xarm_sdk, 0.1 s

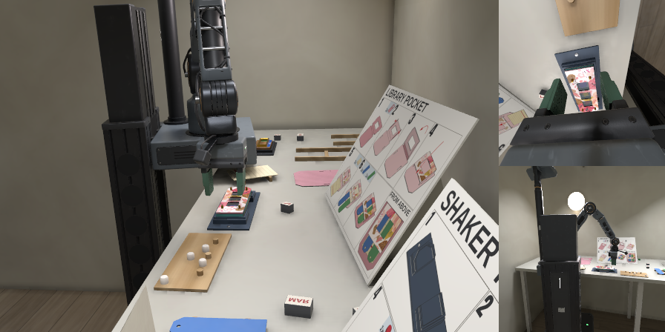R 95 -401 84, 1 0 -100, -98 18 -1, 57. Base. Camera 120 -1320 401, 3 96 -28, 100 -5 -5
arm.set_servo_cartesian([95.3, -400.8, 84.5, -179.6, -0.1, -100.4])
arm.set_gripper_position(514)
base.move(0.0, 0.0, 0.0)

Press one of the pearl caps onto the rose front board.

arm.set_servo_cartesian([80.3, -448.8, 72.2, -179.6, -0.2, -100.8])
arm.set_gripper_position(220)
base.move(0.2, 0.0, 0.0)
